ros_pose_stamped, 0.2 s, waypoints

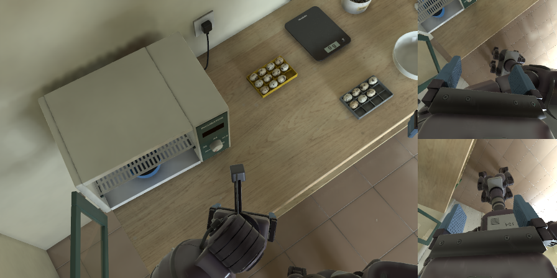R 450 44 505, 2 0 -100, 0 -100 0, 94. L 170 431 568, 43 0 -90, 0 -100 0, 94. Camera -13 410 1378, 38 13 -91, 19 -98 -6
right_pose: {position: {x: 0.4497, y: 0.0444, z: 0.5050}, orientation: {x: 1.000, y: 0.000, z: 0.010, w: 0.000}}
right_gripper: {position: 0.0940}
left_pose: {position: {x: 0.1698, y: 0.4312, z: 0.5680}, orientation: {x: 0.975, y: 0.000, z: 0.221, w: 0.001}}
left_gripper: {position: 0.0940}

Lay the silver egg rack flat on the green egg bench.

right_pose: {position: {x: 0.4516, y: 0.0439, z: 0.5250}, orientation: {x: 1.000, y: 0.001, z: 0.007, w: 0.001}}
left_pose: {position: {x: 0.1523, y: 0.4312, z: 0.5938}, orientation: {x: 0.971, y: 0.000, z: 0.241, w: 0.001}}
